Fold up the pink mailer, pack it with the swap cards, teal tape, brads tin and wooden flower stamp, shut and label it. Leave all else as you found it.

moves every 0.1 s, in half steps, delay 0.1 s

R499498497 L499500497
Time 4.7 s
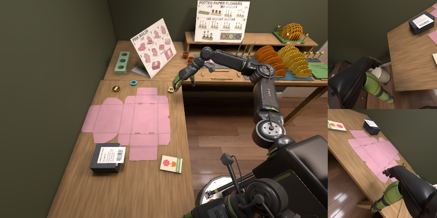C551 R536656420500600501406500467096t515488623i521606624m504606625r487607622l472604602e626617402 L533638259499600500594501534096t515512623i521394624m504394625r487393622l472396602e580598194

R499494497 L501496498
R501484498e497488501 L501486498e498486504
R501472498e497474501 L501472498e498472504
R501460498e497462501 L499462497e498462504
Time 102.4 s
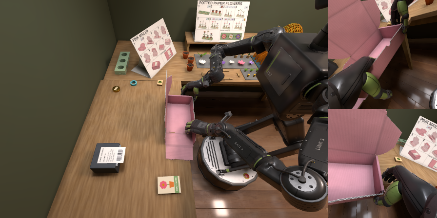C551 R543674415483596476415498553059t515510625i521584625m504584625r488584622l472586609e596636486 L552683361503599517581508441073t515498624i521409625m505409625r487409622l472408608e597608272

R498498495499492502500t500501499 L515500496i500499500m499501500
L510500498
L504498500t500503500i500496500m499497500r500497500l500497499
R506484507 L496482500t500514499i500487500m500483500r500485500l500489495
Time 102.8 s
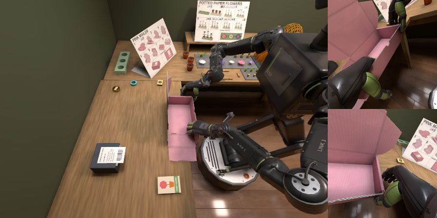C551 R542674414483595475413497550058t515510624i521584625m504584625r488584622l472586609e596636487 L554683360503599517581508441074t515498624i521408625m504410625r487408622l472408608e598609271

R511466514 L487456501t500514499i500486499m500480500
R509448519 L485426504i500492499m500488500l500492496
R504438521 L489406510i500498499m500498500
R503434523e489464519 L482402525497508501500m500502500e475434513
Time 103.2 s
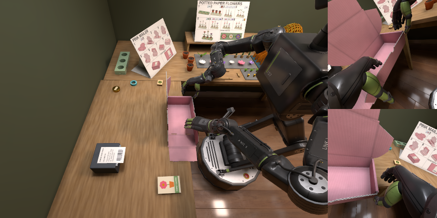C551 R543664418483595475413497550058t515511624i521584625m504584625r488584622l472586609e596632490 L551669361503599517581507441096t515512623i521395624m504392625r487394622l472396603e596600271

R501434522 L469412541495520502500
R500454515 L452440560490536502500
L441470575487548505500
L440502578484552506500
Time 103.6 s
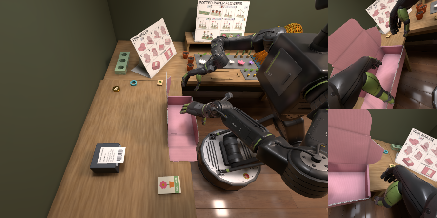C551 R544655421483595475413497550058t515511624i521584625m504584625r488584622l472586609e595627492 L543657370504599511568505427096t515512623i521394624m504393625r487394622l472396602e588590277

L442526573486552507500
L457556553489546504500
L474582530492536503500
L489590510496520505500
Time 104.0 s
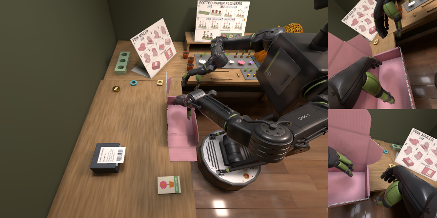C551 R543655421483595475413497550058t515511624i521584625m504584625r488584622l472586609e595627492 L531668384502600498536498407096t515512623i521394624m504393625r487394622l472396602e574595300

L497580501e495550522
L501550498e500528511
Le500514504
R502498501 L501500498
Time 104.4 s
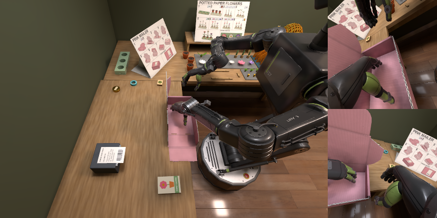C551 R543655421483595475413497550058t515511624i521584625m504584625r488584622l472586609e595627492 L530679384501600498533498406096t515512623i521394624m504393625r487394622l472396602e573602303

L503500497500500500500
hold
hold
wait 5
L503512499
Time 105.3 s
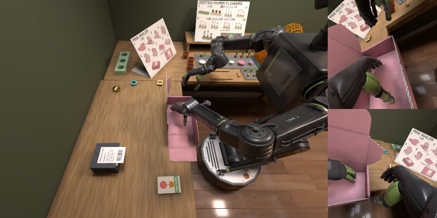C551 R543655421483595475413497550058t515511624i521584625m504584625r488584622l472586609e595627492 L530679384501600498533498406096t515512623i521394624m504393625r487394622l472396602e573603302

R495496502501496498500t500506500i500495500m500495500r500495500l500496500 L505526498
R457488518503474497500 L505528498
R418480538504450495500i500495500m500495500r500495500l500496500 L503524497
R398478554504440495500t500501500i500499500m500499500r500496500l500497500 L505530498
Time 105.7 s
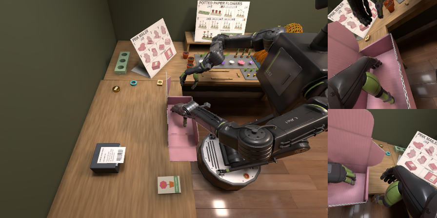C551 R538654424488596475408498538049t515516624i521579625m504579625r488580622l472582609e596624495 L530683384500600500533500406096t515512623i521394624m504394624r487394622l472396602e574605303

R396478553503442497500t500506500i500497500m500499500 L506536496
R416482522503456499500t500501500i500499500 Le496508514
R449488486500474500500t500506500i500496500m500497500l500499500 Lm499497502
R495496463489488500500t500501500i500499500m500499500 L507532494m499497503
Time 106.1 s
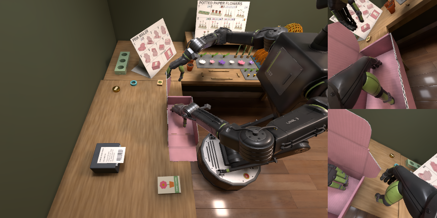C551 R519650430500597475400500501042t515519624i521576625m504577625r488577622l472579609e595616498 L530683385498600502533503406096t515513623i521394624m505396623r487394622l472396602e574606302

R532498457479496497500t500498500m500499500 Lm499496503
R547498453475500498500
R543498447477500499500 Lt500498501m498495503
R527500438479500497500e496516489 L507534494m498494503
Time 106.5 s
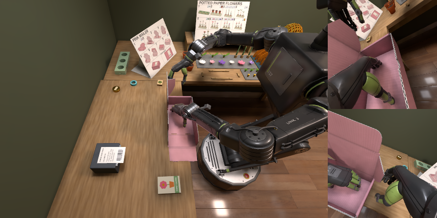C551 R526649421501593462400501499043t515518624i521576625m504576625r488576622l472579609e597618498 L530683385497600503533503406096t515513623i521394624m505396625r487394622l472396602e574606302

R514500434482500496500e485516480
R523498451 Lm498493501
R545498478503498499500 Lt499498501m498492501
R561494500514500502500
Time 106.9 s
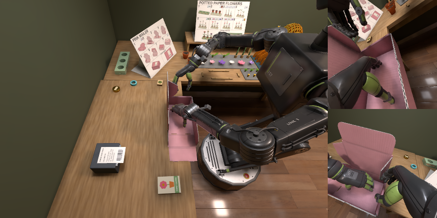C551 R532649409502589454400502499044t515518624i521576625m504576625r488576622l472579609e595622496 L530683384497600504533504406096t516512623i521394624m505396626r487394622l472396602e574607301

R565494511519500502500 Lm497492500
R539496511513500501500
R510500507 Lm497491500
hold
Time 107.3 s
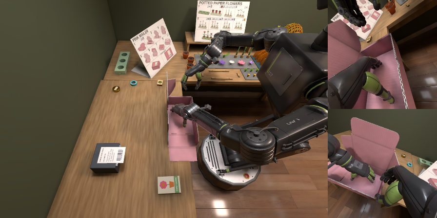C551 R543648411501593462400500499043t515518624i521576625m504576625r488576622l472579609e597621498 L530683384497600503533504406096t515511623i521394624m504395626r487394622l472396602e574607302

R495502502
Lt499500500m497491500
Lt499500500
R495502502 Lt499500500
R492504503 Lt501500500m497490500
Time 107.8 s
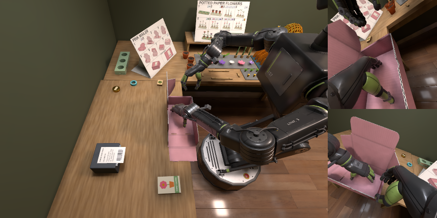C551 R543648411501593463400501499043t515518624i521576625m504576625r488576622l472579609e597621498 L530683384497600503533504406096t515512623i521394624m504395626r487394622l472396602e574606302

Lt501500500m497490499
hold
Lm497489499
hold
Lm496489500
Lt500501500
hold
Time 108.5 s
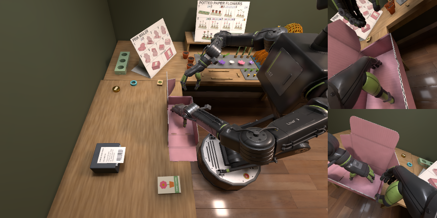C551 R542648411501593463400501499043t515518624i521576625m504576625r488576622l472579609e597621498 L530683384497600503533504406096t515512623i521394624m504394625r487394622l472396602e574606302

hold
Rt500494500i500507500m500506500r500507500l500507500 L506514496
Rt500482500i500519500m500518500r500516500l500517497 L506492496m498496500
Rt500475500i500525500m500527500r500526501l500523493 L506458496492498494500m500499500
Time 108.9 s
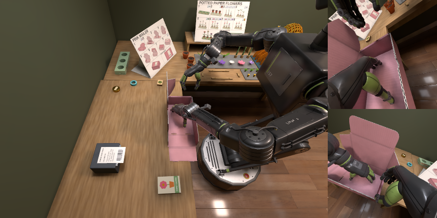C551 R542649411501593462400501499051t515514624i521580625m504580625r488581622l472584610e597621498 L531683384499600501533501406096t515512623i521394624m501384625r487394622l472396602e574606302

R502498496502498501500i500519500m500522500r500523500l500517493 L509422495t500493502i500508502m502513501r500506500l500504502e495444491
R503500479504492502500t500487498r500513499e486500487 L517404486t500488502i500510502m503521501r500511500l500509504e505434474
R498506460505482504500t500494499i500504499 L528404471t500492501m502518500r500506500l500507504e516440459
R490508452509464508500 L540416443505490493500t500496500i500505500r500505500e536456433
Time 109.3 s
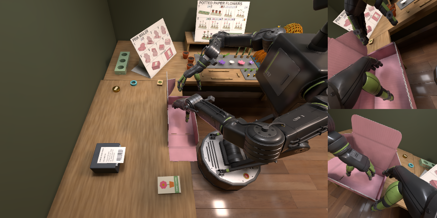C551 R541649409502593464400501495096t515490623i521603625m504605626r488606622l472604602e596621497 L533667382500600498534498406087t515503625i521402626m503400626r487402622l472402605e574596299

R490512454515446511500l500500501 L553438418513478486500t500502500i500499500m501499500e562470403
R489512456517440512500e473490477 L565460402522466479500t500494500i500503500m501500500e585490386
R490514458514440513500l499500500 L576480396529456473500t500498500i500501500m500501500e609510382
R487516466514440513500l500501499 L580494397532450472500t500494501i500503501m500503500e624516391
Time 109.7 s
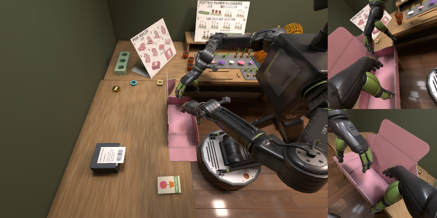C551 R538652398507597477412495453096t515488623i521606624m504606626r488607622l472603603e588619490 L547655362512598515555506417079t515499625i521406626m504404625r487405622l472404607e593589273

R486528472516438514500 L585510400531448470500t500502500i500499500m499500500
R482526481516438514500 L590514409532448468500t500494500i500503500m500501500
R482532490516440514500 L593522418532448468500t500488500i500506500m500503500
R484536497514442513500 L576548431531450470500t500485500i500507500m500504500
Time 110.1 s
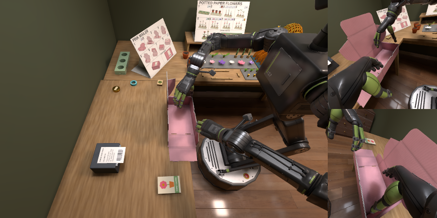C551 R535658394506599491438496422096t515488623i521606624m504606626r488607622l473601604e584618485 L564657345521589541581507441074t515496625i521408626m504406625r487405622l472404607e616593258

R487540501512448512500 L547572442529454473500t500508499i500497499m500499500
R486542503508468508500 L513578455519470482500i500494499
R488548503503488503500 L492568468506488492500t500512499
R491550505 L489540486
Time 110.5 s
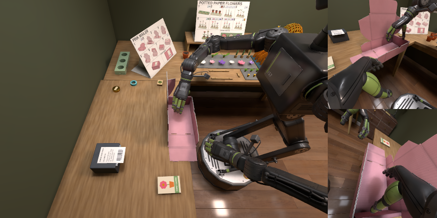C551 R532667394501600500464500407096t515488623i521606624m504606626r488607622l473601604e581619480 L571671334521576561594501467077t515498625i521407625m504406625r487405622l472404607e634597254

R496548505 L497512497499500502500
R498526504
R501508503
hold
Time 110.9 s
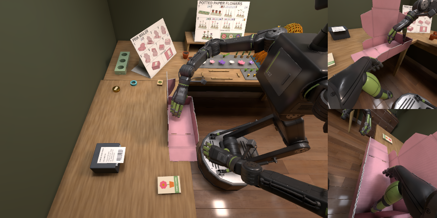C551 R530676395500600500464500407096t515488623i521606624m504606626r488607622l473601604e582624478 L570675333520577561594501467080t515500624i521406625m504406625r487405622l472404607e632599254

L499498502
hold
hold
R504496502
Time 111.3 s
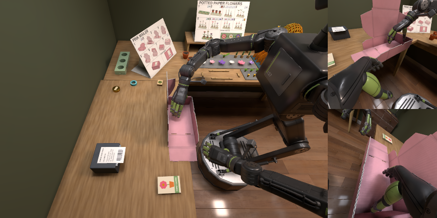C551 R530676395500600500464500407096t515488623i521606624m504606626r488607622l473601604e582624478 L570675333520577561594501467080t515500624i521406625m504406625r487405622l472404607e632599254

R505494502 L502496505
R505494502
hold
hold
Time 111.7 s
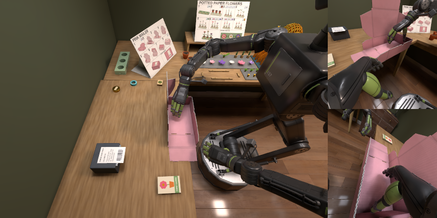C551 R531675395500600500464500407096t515488623i521606624m504606626r488607622l473601604e582624478 L570675333520577561594501467080t515500624i521406625m504406625r487405622l472404607e632599254

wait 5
Le504508502
Le509512500
Le511514500
hold
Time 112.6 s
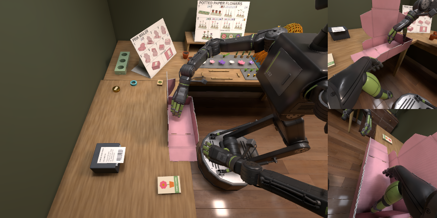C551 R531675395500600500464500407096t515488623i521606624m504606626r488607622l473601604e582623478 L570675333520577561594501467080t515500624i521406625m504406625r487405622l472404607e633601254

Le511514500
hold
Le511514500
hold
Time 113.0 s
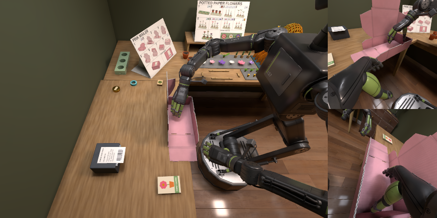C551 R531675395500600500464500407096t515488623i521606624m504606626r488607622l473601604e582624478 L570675333520577561594501467080t515500624i521406625m504406625r487405622l472404607e635603254

Le510518502
hold
Le514520502
hold
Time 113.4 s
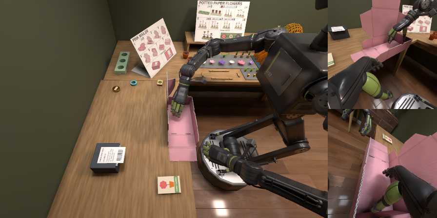C551 R531675395500600500464500407096t515488623i521606624m504606626r488607622l473601604e582623478 L570674333520577561594502467080t515500624i521406625m504406625r487405622l472404607e637607254

Le514522504
Le515526505
Le517528505
Le516530507
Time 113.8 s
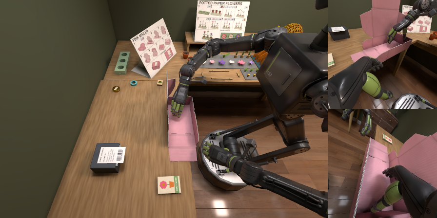C551 R531675395500600500464500407096t515488623i521606624m504606626r488607622l473601604e582623478 L570675333520577561594501467080t515500624i521406625m504406625r487405622l472404607e640610255

Le518532508
Le521538511
Le524546515
Le526554520
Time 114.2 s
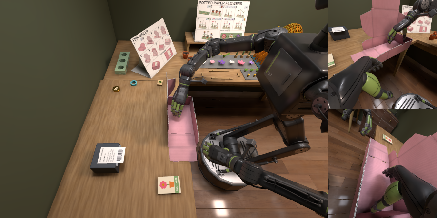C551 R531675395500600500464500407096t515488623i521606624m504606626r488607622l473601604e582623478 L570675333520576561594502467080t515500624i521406625m504406625r487405622l472404607e644617257

Le527560527
Le527564534
Le526566540
Le516548529
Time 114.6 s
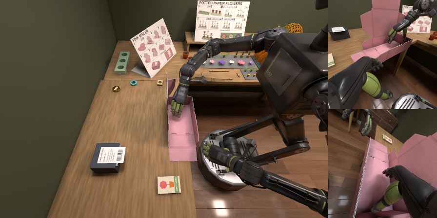C551 R531675395500600500464500407096t515488623i521606624m504606626r488607622l473601604e582623478 L570675333520576561594502467080t515500624i521406625m504406625r487405622l472404607e650629262

hold
hold
hold
hold
hold
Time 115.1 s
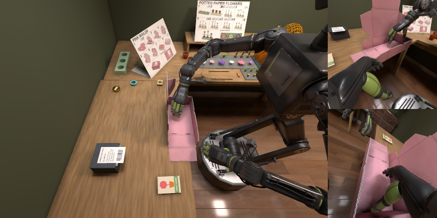C551 R531675395500600500464500407096t515488623i521606624m504606626r488607622l473601604e582624478 L570675333520577561594502467080t515500624i521406625m504406625r487405622l472404607e652635265

R505520504e502502501
R508542506 L501498503
R508544508 L491502505
R504532506 L478504510
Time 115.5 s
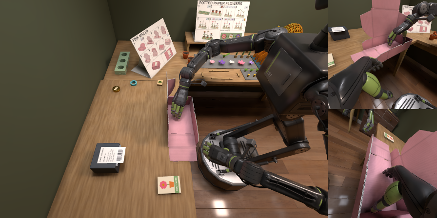C551 R531681395500600500464500407096t515488623i521606624m504606626r488607622l473601604e583625478 L570675333520577561594502467080t515500624i521406625m504406625r487405622l472404607e652635265

R500524504 L467502516
R502526505m500501500 L458500521
R502526505 L449500528498500499500
L441500535
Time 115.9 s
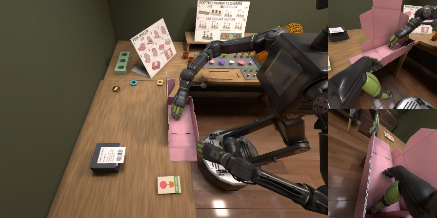C551 R531684395498600497464497407096t515487623i521606624m505605624r488607622l473601604e584627478 L560675337520577561594501467079t515500624i521406625m503406625r487405622l472404607e642641270

R503524503m499502501 L444502548
L454502561
Rm498504502 L470498563m502500500
Rt500502501 L489498565m501500500
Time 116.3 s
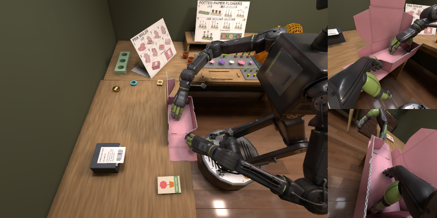C551 R531684395498600497464496407096t515486623i521606624m505604624r488607622l473601604e584627478 L551675347521577561594501467079t515500624i520407625m504406625r487405622l472404607e633646275

L508500560
Rm497505502 L518500549i501498500m499500500
Rm497505501 L524500539
L525500533
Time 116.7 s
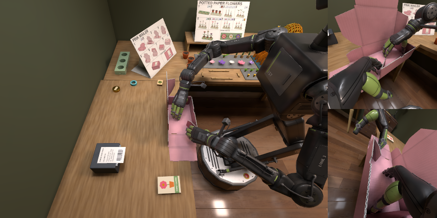C551 R531683395498600496464496407096t515487623i521606624m505605626r488607622l473601604e584627479 L553675358520577561594501467080t515500624i520405625m504406625r487405622l472404607e630650281

Rt501502501m497506501 L515500520
L500500500
Rm497506500 L484498467i501503501
R503526503 L471496433i501503501r500504500l500503501
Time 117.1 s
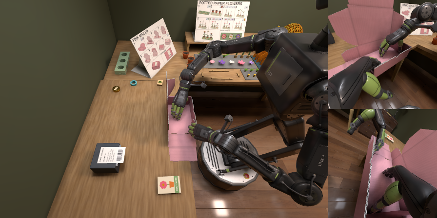C551 R531683395498600496464496407096t515488623i521606624m505605626r488607622l473601604e584627479 L555675359521577561594501467081t515500624i521404625m504406625r487405622l472404607e631651281

L466494409t500495501i500505501m500502500r500506500l500505502
L464490403501498498500t500487501i499507501m500504500r500504500l500503501
Rt501501500m496506500 L444488412503490497500t501477500i499511501m500506500
L422488429504482495500t500501499i500501499m500503500
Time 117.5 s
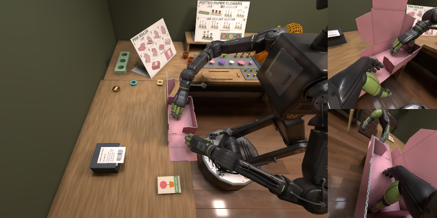C551 R531683395498600496464496407096t515488623i521606624m504606625r488607622l473601604e584627479 L548674342520576561595501468067t515492625i521410626m504409625r487410622l472408608e631646275

L400492450504474495500t500507499i500495499
L387496464505470493500t499511499i500497499l500502501
Rm497506500 L380502474505470493500
L379504482505470493500t500502500l500500501
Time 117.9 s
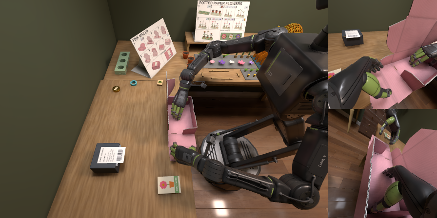C551 R531684395498600497464496407096t515487622i521606624m503609625r488607622l473601604e584627479 L523672331510572568599497489069t515495624i521410625m504411625r487410622l472409609e617645281

L380506491502472495500
Rm498502501 L385508502502478496500
Rm499502501 L413512538501488498500
Rm499501501 L451516572500496500500
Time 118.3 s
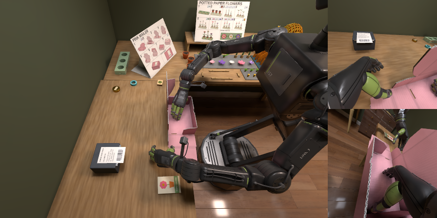C551 R531684395498600497464496407096t515487622i521606624m503609625r488607622l473602604e584627479 L502673331502570571600494503070t515496624i521411625m504411625r487410622l472410609e603643290

Rt500503501m499501501 L499516572508500501500
Rt500504501m499500501 L537512555521502503500
Rt499505501m500501501 L555516559526502500500t509498501
Rt499506501 L550514566528500501500t510494501
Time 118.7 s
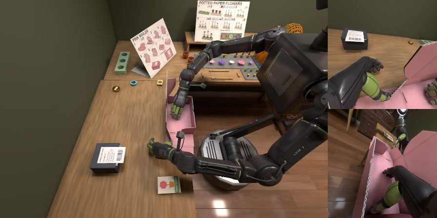C551 R531684395498600497464496407096t516486622i521606624m501608625r488607622l473602604e584627479 L503675342503563577600494501076t509502623i521411625m504411625r487410622l472410609e600646296

Rt499507501 L533506569530498502500t509491501
Rm503496502 L518502569530498502500t506491501
Rt499504501m503494502 L501500562528498501500t505492501
Rm504492502 L488498552524498500500
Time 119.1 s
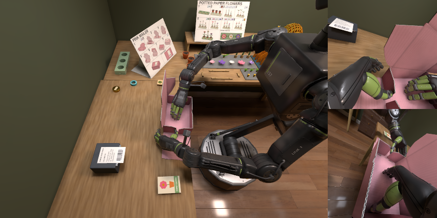C551 R531684396498600498463497407096t516488622i521606624m501613624r488607622l473602604e584627478 L509676358503544590600494499072t517498624i521411625m504411625r487410622l472410609e607655303

Rt498504501m504491502 L480498541522498501500t502493500
Rm505490503 L480500535517498501500
Rt497505501m505490503 L489500519511498500500t499497500
Rt496505501m505489503 L497498501t499503501i500495500m500495500r500496500l500495498
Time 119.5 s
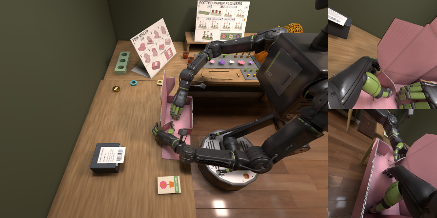C551 R530684395498600497463497407096t517487622i521606624m502612624r488607622l473602603e584627478 L505675365502533594600494500066t518492624i521411625m504411625r487410622l473410609e604656310

Rm504487503 L509498474t499506501r500495500l500494498
Rm504486503 L521496448t498507500
Rt495505501m504485503 L526494435497500501500t498505499
Rm504484503 L525494432494500499500
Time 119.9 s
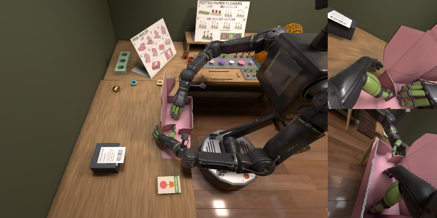C551 R530684395498600497463497407096t517487622i521606624m503611624r488607622l473602603e584627478 L508675358502532595600495500077t516499625i521406625m504406625r487405622l473405607e606656308

L520490430481502498500
Rt495505501m503485503 L513486431472502499500
L505490454478502499500
L503496484491500500500
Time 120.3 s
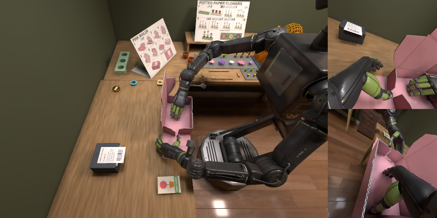C551 R530683395498600497463496407096t514488622i521606624m505605625r488607622l473602603e584627478 L511673343502546589600494500080t516501624i521406625m504406625r487405622l472404607e610654297

hold
Rt498505500m501491502
Rt499505500m500492502
Rm500493502
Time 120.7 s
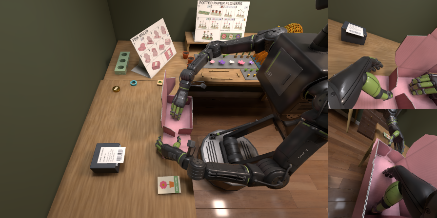C551 R531683395498600496463496407096t513489622i521606624m506603625r488607622l473603603e584627478 L512673343502547588600494501080t516501624i521406625m504406625r487405622l472404607e611653295

Rt497504501m500494502 L498500499
Rt497504501m499495502
Rt498505501
Rt501505501m499496502 L499500502
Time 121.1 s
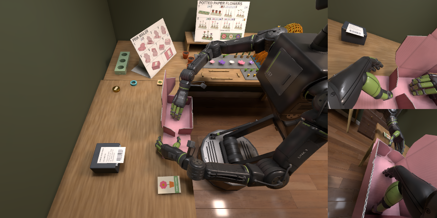C551 R531683395498600497464496407096t512489622i521606624m505603625r488607622l473603603e584627478 L511673343502547588600495500080t516501624i521406625m504406625r487405622l472404607e610653295

Rm499497503
Rt502504501m499497502
Rt502504501m498498502
Rt503503501
Rm498499502
Rt504503501m498500502
R507522505 L496502500497518497500
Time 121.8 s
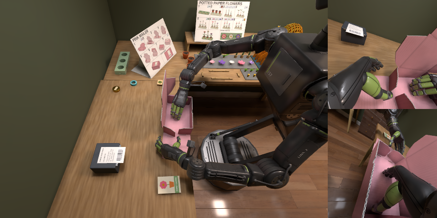C551 R531683395498600496465496407096t513490622i521606624m505603626r488607622l472603603e584627478 L511673343502547588600495500080t516501624i521406625m504406625r487405622l472404607e610653295

R507518505t504503501m497501501 L490502502494540493500
R505516504t504502501m497501501 L485498504492548492500
R503512503t504502501m498502501 L487498505492544494500
R505510504 L489498504493538495500
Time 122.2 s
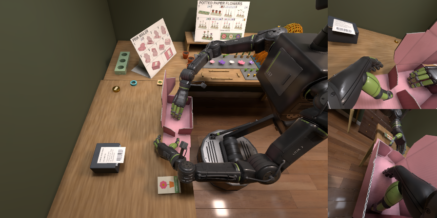C551 R531683395498600497465496407096t515491623i521606624m504604626r488607622l472603603e584627479 L510674343524550583597490478080t516501624i521406625m504406625r487405622l472404607e598645299

R505508504 L492496509488534497500
Rm498503500 L493496516480530500500
Rt499497500 L496498524480522502500
Rt497495499 L501502533486514503500
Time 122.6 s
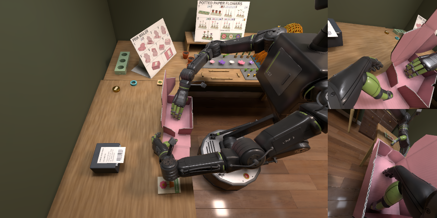C551 R531683396499600497464497407096t518493624i521606624m504605626r488607622l472603603e584627479 L509674345546557568587484453080t516501624i521406625m504406625r487405622l472404607e579628309

Rm498502500 L507504540494508499500
Rt498497499 L508504543501506498500
Rt499499500 L512504527503504497500
Rt500499500m499501500 L517500505503502497500
